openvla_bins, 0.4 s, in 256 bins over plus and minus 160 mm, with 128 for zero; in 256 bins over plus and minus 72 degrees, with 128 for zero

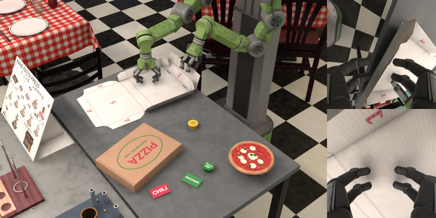R -84 -148 2124, 3 77 63, 100 -7 4, 48, tips 18 -29 131, 18 35 133, -18 33 132, -18 -30 131. L 126 -200 2096, -32 86 39, -49 21 -85, 44, tips 18 30 131, 18 -30 131, -18 -30 131, -18 30 131. Base. Camera 1241, -3 -77 -63

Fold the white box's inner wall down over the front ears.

128 120 125 128 130 130 118 128 121 136 128 135 137 128 136 137 128 120 138 130 129 125 128 128 128 109 128 133 133 128 122 135 128 121 134 128 135 135 128 128 128
